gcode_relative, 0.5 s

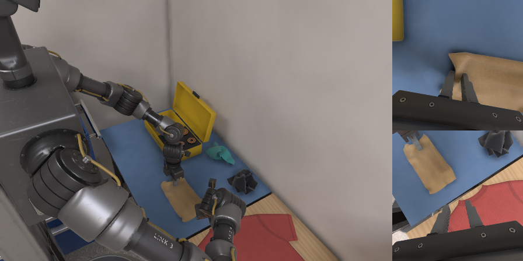R 474 -192 144, 24 35 -91, 93 -36 11, 33. L 476 104 13, 0 0 -100, -1 -100 0, 16. Base. Camera 88 -672 1072, 41 64 -65, 85 -52 3

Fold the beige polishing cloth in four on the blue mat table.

T2 G91 G1 X-0.3 Y0.7 Z0.1 A0.2 B-0.1 C-0.1 S10.4
